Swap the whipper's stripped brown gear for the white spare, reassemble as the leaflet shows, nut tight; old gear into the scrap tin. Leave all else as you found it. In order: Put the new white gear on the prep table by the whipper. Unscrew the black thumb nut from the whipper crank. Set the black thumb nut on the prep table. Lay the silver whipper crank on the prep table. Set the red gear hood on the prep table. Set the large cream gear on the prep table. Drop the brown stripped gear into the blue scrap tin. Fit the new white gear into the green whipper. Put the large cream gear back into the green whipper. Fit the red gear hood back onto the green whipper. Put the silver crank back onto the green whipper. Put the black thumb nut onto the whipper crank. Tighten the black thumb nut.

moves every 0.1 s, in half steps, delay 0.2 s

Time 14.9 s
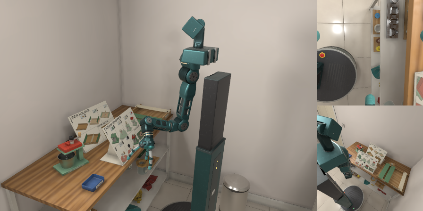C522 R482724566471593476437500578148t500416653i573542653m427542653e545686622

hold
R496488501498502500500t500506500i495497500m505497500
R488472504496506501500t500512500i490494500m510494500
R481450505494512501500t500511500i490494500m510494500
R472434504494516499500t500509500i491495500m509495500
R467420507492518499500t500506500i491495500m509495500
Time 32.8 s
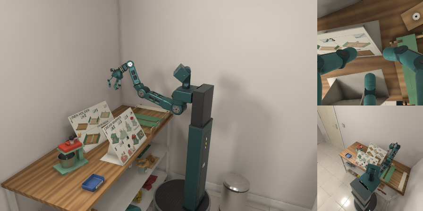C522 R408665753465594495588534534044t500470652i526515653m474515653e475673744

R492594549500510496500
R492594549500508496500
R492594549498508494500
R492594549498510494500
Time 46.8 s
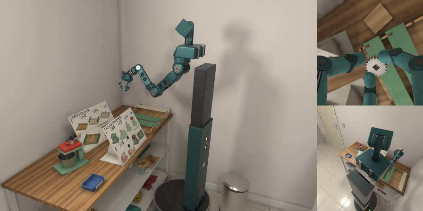C522 R430675774467594510594531515026t500484649i519511652m479512652e503670740

R590510447510500505500
R582510450510500505500
R575510454508500503500
R558508466506500502500
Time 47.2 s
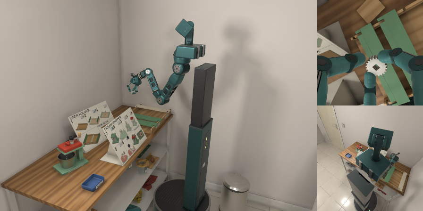C522 R449677763462591518592535518026t500484649i519511652m479512652e518682729

R540506477504500502500
R521504488
hold
hold
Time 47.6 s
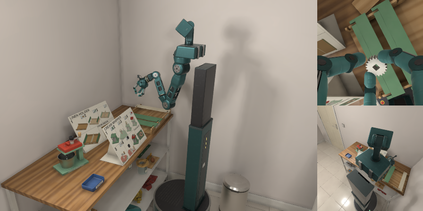C522 R462678756460588524591536520026t500484649i519511652m479512652e529688721

hold
R500500500502500500500
hold
hold
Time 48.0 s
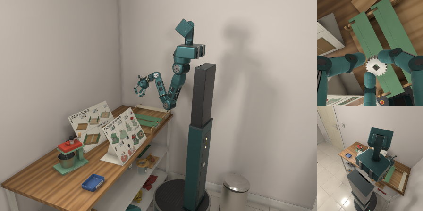C522 R463678755460588523591536520026t500484649i519511652m479512652e529688720

B498500495
B496500487
B494500479
B493500472
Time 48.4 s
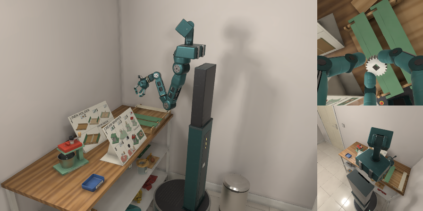C522 R463678755460588524591536520026t500484649i519511652m479512652e530688720

B490500465
B488500459
R502500500 B487501453
B485501447
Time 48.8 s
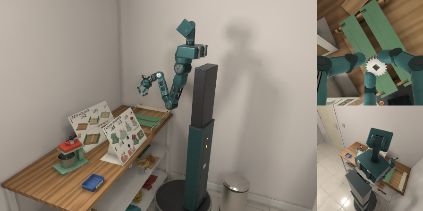C522 R471678761462588527592536513026t500484649i519511652m479512652e535688721

B483501441
R502498499 B482501437
R502498499 B481501432
B479501428
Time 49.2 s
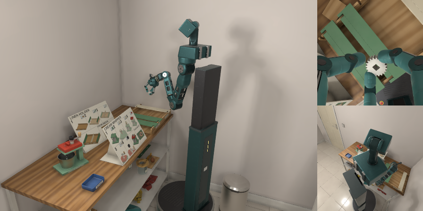C522 R488679772467588533593536498026t500484649i519511652m479512652e545688721

R500500500 B478502423
B477502420
B477502419
B476502418
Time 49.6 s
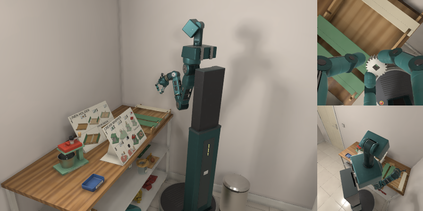C522 R514678781474588539591536478026t500484649i519511652m479512652e558688720

B476502416
R500500500 B476502415
B476502415
B476502416
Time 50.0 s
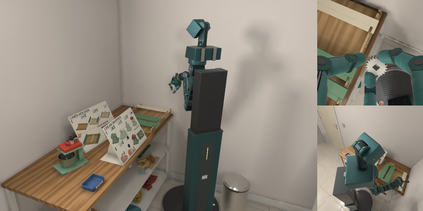C522 R546678785485588544583536457026t500484649i519511652m479512652e573688714

B476502417
B476502418
B477502422
B478502425
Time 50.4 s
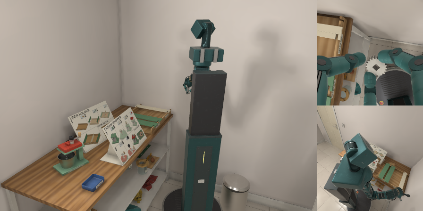C522 R578678780496588547569536437026t500484649i519511652m479512652e587688705

B480502428
B481502432
R497500501 B482502437
B483502442
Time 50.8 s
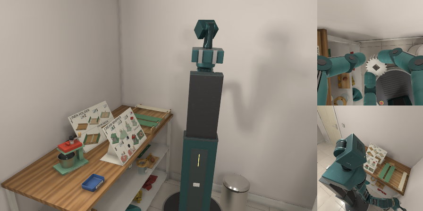C522 R605678769507588546553536423026t500484649i519511652m479512652e597688694

B485501448
B486501454
B488501459
B490501465
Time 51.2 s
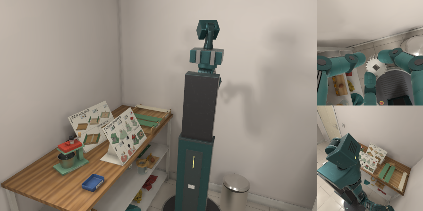C522 R624678756515588544538536415026t500484649i519511652m479512652e603688684

B492501472
B494501479
R498500502 B497501485
hold
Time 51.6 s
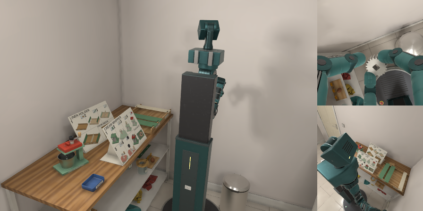C522 R634678747520588543529536411026t500484649i519511652m479512652e605688677

B497501500
B491501508
B484501517
B476500528
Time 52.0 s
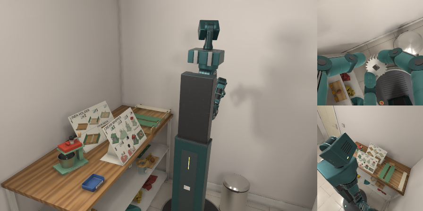C522 R636678745521588542527536411026t500484649i519511652m479512652e605688676

R494496494 B468500538
B461499547
B455498555
B449497561
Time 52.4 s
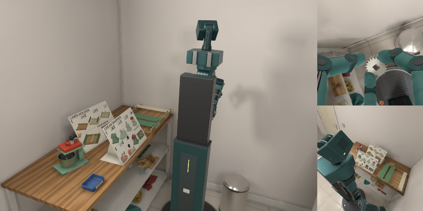C522 R626679740519588543532536412026t500484649i519511652m479512652e599688669

R498498498 B443496565
R499498496 B438495570
B434495573
B431494574
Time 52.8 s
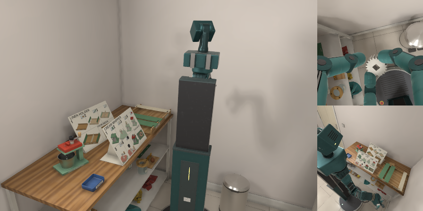C522 R600679726512588545545536418026t500484649i519511652m479512652e585688652

B429494576
R503500499 B428494576
R502500501499498502500 B427494575
B427494574
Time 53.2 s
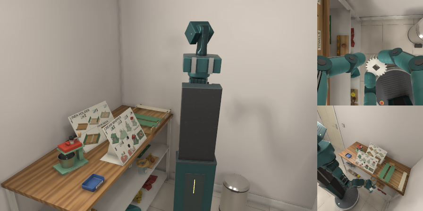C522 R569678700502588547562536430026t500484649i519511652m479512652e571688625

B429494572
R503500499 B431494570
B434494566
B437495561
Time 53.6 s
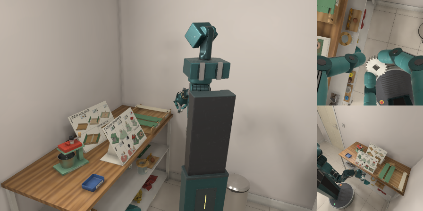C522 R544678667490588546576536446026t500484649i519511652m479512652e563688595

R504500504 B442496555
B448496551
B454496546
B460497539
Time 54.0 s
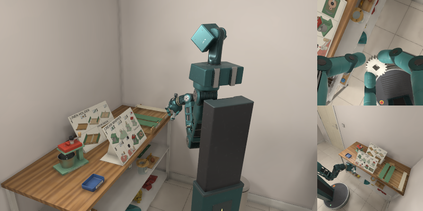C522 R530678634482588543585536462026t500484649i519511652m479512652e562688567

B466498530
B474498523
R501502504500502500500 B482498515
B490499507
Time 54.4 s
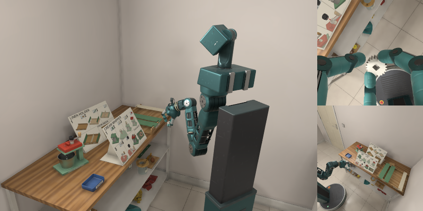C522 R523678611476588540589536474026t500484649i519511652m479512652e564688549

R499502506
hold
hold
hold
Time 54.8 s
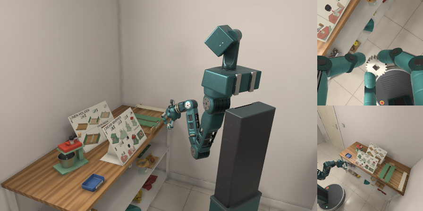C522 R524678605475588540590536475026t500484649i519511652m479512652e566688543

hold
hold
hold
hold
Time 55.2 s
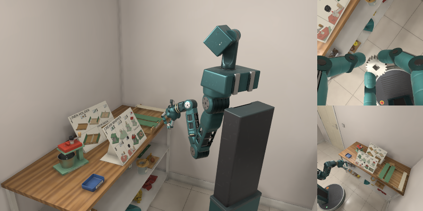C522 R523678606475588540590536475026t500484649i519511652m479512652e566688544

hold
hold
hold
B503500504
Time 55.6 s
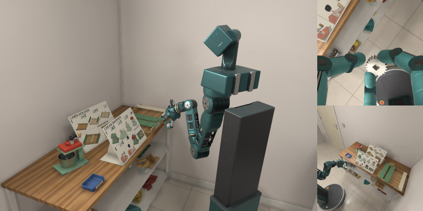C522 R523678606475588540590536476026t500484649i519511652m479512652e566688544

B511500513
B522501526
R494504506 B533501542
B543503556
